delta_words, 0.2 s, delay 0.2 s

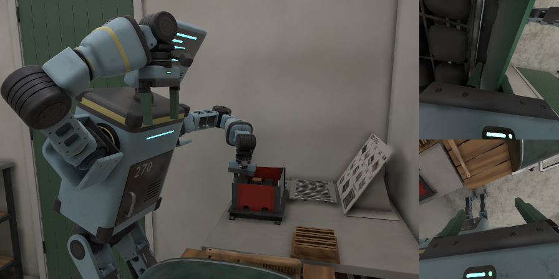R -118 90 823, 0 100 0, -41 0 -91, 110. L 122 469 1394, -12 99 3, -95 -12 28, 31. Base. Camera 532, 0 18 98, 100 2 0

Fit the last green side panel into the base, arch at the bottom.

R right 0 L right 4 near 3 tipaway 0 B500500500
